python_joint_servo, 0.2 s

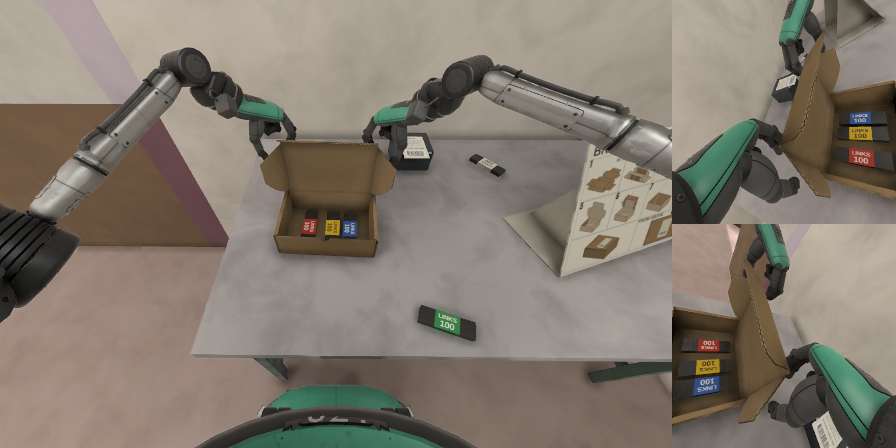R joints 86 43 -81 85 87 -52 -7, 599 -104 975, 4 4 -100, 67 74 6, 42, tips 15 18 124, 24 75 125, 6 76 125, -10 40 66, -22 39 60. L joints 65 34 -46 77 76 -71 -26, 614 136 975, 3 -4 -100, -58 81 -5, 42, tips 15 -18 125, 24 -75 126, 6 -75 126, -10 -40 66, -22 -39 59. Torso joints 272. Base. Head 0 46. Camera 121 0 1320, 62 0 -78, 0 -100 0
right.servo_j([1.494, 0.746, -1.410, 1.492, 1.526, -0.905, -0.125])
right.gripper.move(0.042)
right.move_thumb(0.015, 0.018, 0.124)
right.move_index(0.024, 0.075, 0.125)
right.move_middle(0.006, 0.076, 0.125)
right.move_ring(-0.010, 0.040, 0.066)
right.move_little(-0.022, 0.039, 0.060)
left.servo_j([1.141, 0.597, -0.806, 1.351, 1.323, -1.237, -0.454])
left.gripper.move(0.042)
left.move_thumb(0.015, -0.018, 0.125)
left.move_index(0.024, -0.075, 0.126)
left.move_middle(0.006, -0.075, 0.126)
left.move_ring(-0.010, -0.040, 0.066)
left.move_little(-0.022, -0.039, 0.059)
torso.move(0.272)
base.move(0.000, 0.000, 0.000)
head.move(0.000, 0.800)

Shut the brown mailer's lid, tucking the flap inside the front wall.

right.servo_j([1.498, 0.754, -1.421, 1.543, 1.481, -0.898, -0.046])
right.gripper.move(0.043)
right.move_thumb(0.016, 0.018, 0.124)
right.move_index(0.024, 0.076, 0.125)
right.move_middle(0.006, 0.075, 0.125)
right.move_little(-0.021, 0.039, 0.060)
left.servo_j([1.121, 0.612, -0.806, 1.410, 1.308, -1.229, -0.404])
left.move_middle(0.006, -0.076, 0.126)
left.move_little(-0.021, -0.039, 0.059)
